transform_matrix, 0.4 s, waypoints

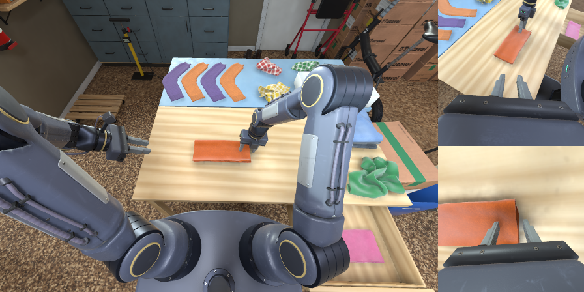R 478 -118 824, 0 14 -99, 0 -99 -14, 51. L 362 272 1009, 30 -64 -71, -91 -42 0, 25. Base. Camera 43 3 1528, 54 2 -84, 3 -100 0
right matrix: 1.000 -0.001 -0.003 0.478 0.000 -0.990 0.139 -0.118 -0.003 -0.139 -0.990 0.824; gripper: 0.051
left matrix: 0.298 -0.907 0.297 0.362 -0.641 -0.421 -0.642 0.272 0.707 0.001 -0.707 1.009; gripper: 0.025
base: 0.000 0.000 0.000

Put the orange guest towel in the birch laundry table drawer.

right matrix: 1.000 0.000 -0.003 0.478 0.000 -0.990 0.139 -0.117 -0.003 -0.139 -0.990 0.823
